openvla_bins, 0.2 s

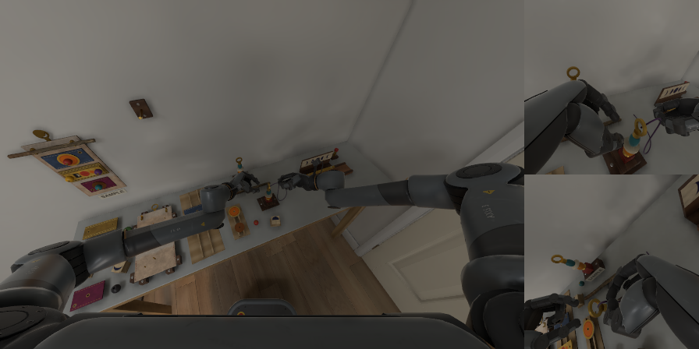R 69 43 742, -94 32 6, -3 -27 96, 0, tips 18 39 108, 24 50 109, 6 44 65, -13 42 58. L -26 50 727, 71 34 62, 19 76 -63, 9, tips 17 -29 124, 25 -64 125, 6 -43 75, -13 -40 67. Base. Head 0 50. Camera 728, 0 -64 -77

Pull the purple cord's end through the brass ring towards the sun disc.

121 132 130 128 128 128 0 128 128 128 128 128 128 128 128 128 128 128 128 128 128 128 128 128 128 23 128 128 128 128 128 128 128 128 128 128 128 128 128 128 128 128 128
